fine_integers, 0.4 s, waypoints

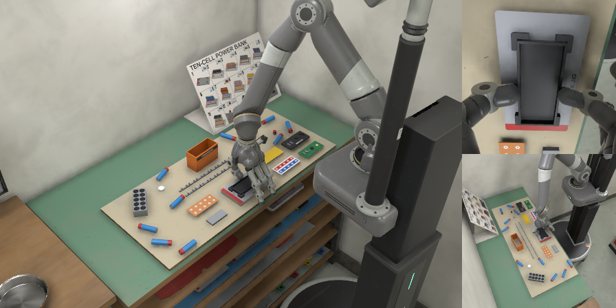R 429 183 41, -2 -1 -100, -99 -11 2, 43, tips 0 -34 158, 30 94 176, 0 33 161, -30 95 176. Base. Camera -597 1073 1278, 61 -48 -63, -63 -78 0
42926,18318,4117,23296,-20829,-88,4347,0,-3419,15844,3034,9433,17586,0,3258,16052,-3034,9513,17630,0,0,0

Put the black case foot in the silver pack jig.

42940,18336,3850,23294,-20820,-75,4738,0,-3720,15847,3034,9441,17579,0,3463,16055,-3034,9484,17644,58,0,2
